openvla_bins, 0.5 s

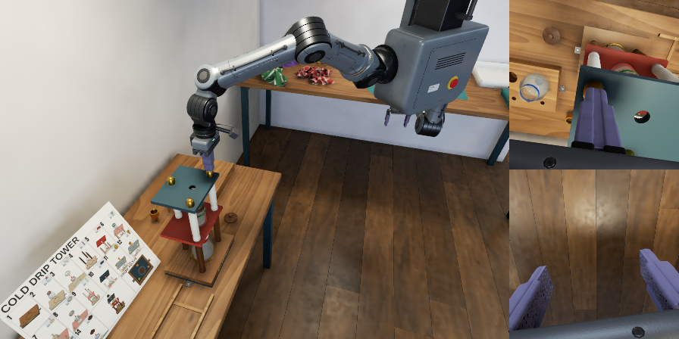R 795 -258 1876, 0 79 62, -99 -8 11, 94. L -145 -10 1062, 0 78 62, -30 59 -75, 0. Base. Camera 1763, -1 -78 -62

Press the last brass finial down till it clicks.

128 128 128 128 128 128 255 128 126 125 128 127 129 1 128 128 128
